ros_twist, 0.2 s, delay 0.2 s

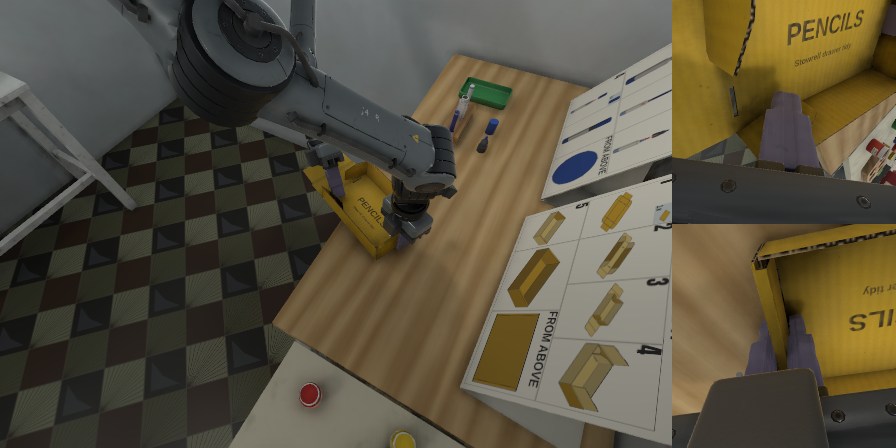R 453 -82 818, 0 0 -100, -91 42 0, 11. L 272 -41 833, 52 -38 -77, 61 -46 64, 0. Base. Camera 530 -448 1445, -30 45 -84, 86 50 -4

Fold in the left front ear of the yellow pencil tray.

right_twist: {linear: {x: 0.000, y: 0.000, z: 0.000}, angular: {x: 0.00, y: 0.00, z: 0.00}}
right_gripper: {position: 0.009}
left_twist: {linear: {x: -0.045, y: 0.080, z: 0.130}, angular: {x: -0.23, y: -0.07, z: 0.00}}
left_gripper: {position: 0.000}
cmd_vel: {linear: {x: 0.000, y: 0.000}, angular: {z: 0.00}}
